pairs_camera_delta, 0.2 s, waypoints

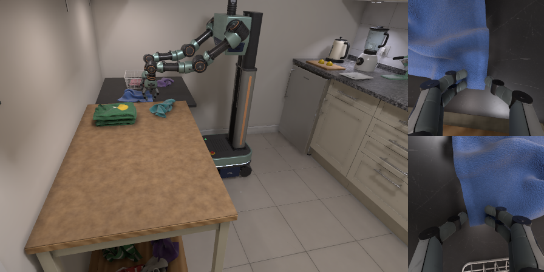R -441 -357 1860, -10 94 32, -96 -1 -29, 31, tips 0 -24 145, 12 23 147, -12 23 146. L -389 -276 1727, -19 77 61, 96 1 28, 31, tips 0 24 146, 12 -23 146, -12 -24 147. Base. Camera 632, 5 -86 -50

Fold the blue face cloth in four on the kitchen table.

R: position x=+0 y=+3 z=+2 rotation rx=+0.2 ry=-0.4 rz=+0.4 grip=-1 thumb thumb_x=+0 thumb_y=+0 thumb_z=+0 index index_x=+0 index_y=+0 index_z=+0 middle middle_x=+0 middle_y=+1 middle_z=+0 | L: position x=+0 y=+3 z=+1 rotation rx=-0.4 ry=-0.5 rz=+0.7 grip=+1 thumb thumb_x=+0 thumb_y=+0 thumb_z=-1 index index_x=+0 index_y=+0 index_z=+0 middle middle_x=+0 middle_y=+0 middle_z=-1 | base forward=+0 left=+0 turn_left=+0.0
